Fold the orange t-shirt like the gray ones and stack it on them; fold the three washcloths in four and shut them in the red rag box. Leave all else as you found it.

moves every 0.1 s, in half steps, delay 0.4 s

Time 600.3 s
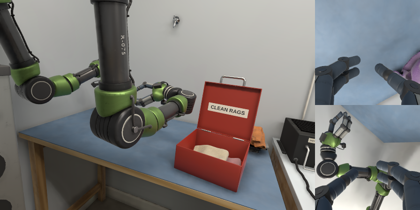C514 R481548455407525526496565424032t500475645i512524647m488524646e481549357 L439574510507599509464494593026t500522645i512479647m488479647e393545420

Re506556508 Le514548520
Re506552508 L499500498e513544518
R499500498e506544508 Le511538517
Re505536506 Le510530515
Re505530506 Le509524514
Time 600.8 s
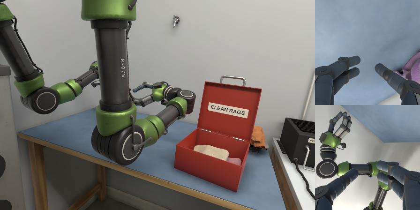C514 R481549455407525526496565424032t500475645i512524647m488524646e482561358 L439574510507599509464494593026t500522645i512479647m488479647e396555423

hold
Re503518505 Le506516508
L499500498
hold
hold
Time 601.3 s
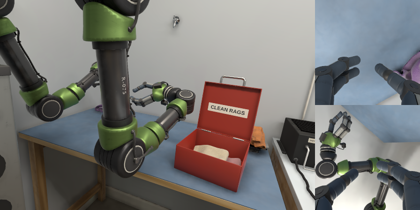C514 R481548455407524526496565424032t500475645i512524647m488524646e483568359 L439574510507599509464495593026t500522645i512479647m488479647e397561426

hold
L503500510500498500500
L508500521498498501500
L511502532498496501500
L514504538496496502500
